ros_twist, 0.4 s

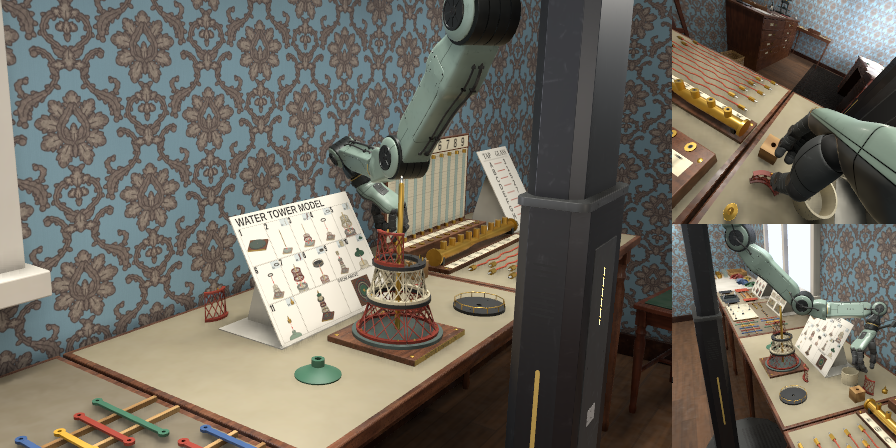R 512 -405 887, 10 -25 -96, -99 -7 -9, 24, tips 19 35 149, 31 77 150, 8 78 150, -13 49 79. Base. Camera -502 1256 1348, 57 -79 -22, -81 -59 1

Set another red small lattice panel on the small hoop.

twist: {linear: {x: -0.002, y: -0.009, z: -0.072}, angular: {x: 0.00, y: 0.00, z: -0.02}}
gripper: {position: 0.024}
thumb: {thumb_x: 0.000, thumb_y: 0.000, thumb_z: 0.000}
index: {index_x: 0.000, index_y: 0.000, index_z: 0.000}
middle: {middle_x: 0.000, middle_y: 0.000, middle_z: 0.000}
ring: {ring_x: 0.000, ring_y: 0.000, ring_z: 0.000}
cmd_vel: {linear: {x: 0.000, y: 0.000}, angular: {z: 0.000}}
